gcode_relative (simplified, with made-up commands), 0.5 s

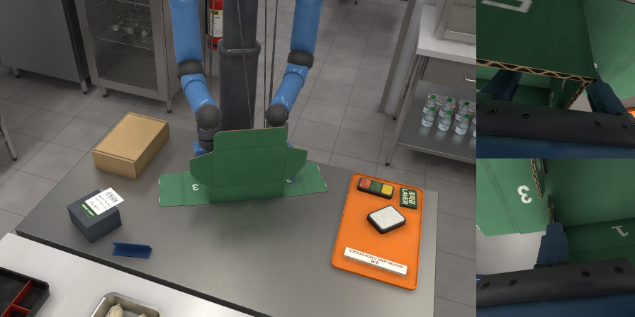R 505 -147 87, 9 1 -100, -9 100 0, 0. L 462 89 19, 43 3 -90, -7 100 0, 93. Base. Camera 1594 -185 1111, -75 9 -66, 9 100 3

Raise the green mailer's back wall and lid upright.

T2 G91 G1 X15.4 Y-1.0 Z19.2 A1.1 B-8.2 C-1.0 S55.4
